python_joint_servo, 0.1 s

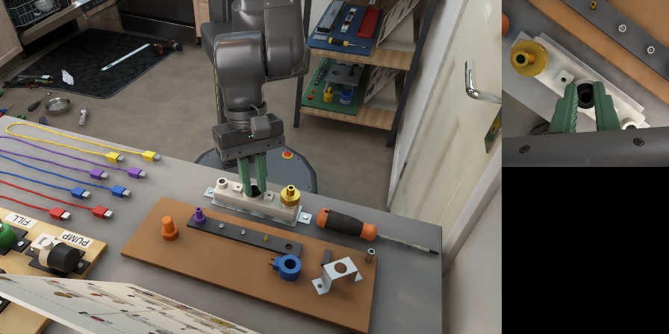R joints 16 52 81 9 32 155, 613 -207 52, 27 1 -96, 3 -100 0, 16. Torso joints 470. Camera 1055 -367 527, -70 24 -67, 33 94 0
arm.servo_j([0.280, 0.900, 1.416, 0.156, 0.567, 2.712])
arm.gripper.move(0.016)
torso.move(0.470)

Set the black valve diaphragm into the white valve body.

arm.servo_j([0.281, 0.900, 1.417, 0.157, 0.567, 2.711])
arm.gripper.move(0.031)
